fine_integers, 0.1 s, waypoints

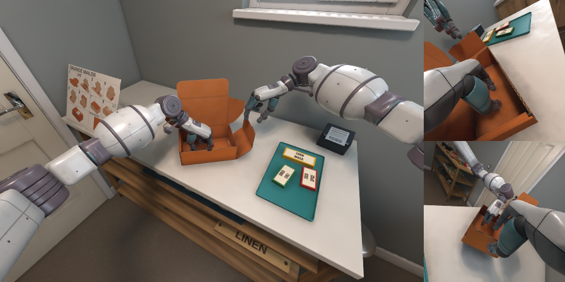R 800 -205 1046, -3 31 -95, -9 95 31, 24, tips 21 28 153, 22 90 155, 9 55 87. L 762 21 903, 1 0 -100, -6 100 0, 16, tips 22 -32 153, 23 -83 154, 9 -54 91. Base. Head -2 42. Camera 190 -3 1466, 75 -3 -67, -4 -100 0
79952,-20524,104650,1460,-30829,-4848,2427,2113,2755,15289,2193,8961,15472,902,5483,8718,76167,2072,90319,-968,31334,11,1591,2162,-3229,15303,2280,-8331,15410,853,-5390,9105,0,0,0,-415,7289

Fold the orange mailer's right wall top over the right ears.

80144,-21688,104681,1441,-30653,-5561,3713,2118,1826,15289,2116,9779,15469,801,5477,9257,76138,2104,89602,-935,31366,61,2023,2176,-2932,15364,2304,-8658,15476,849,-5395,9122,56,34,-1,-410,7357
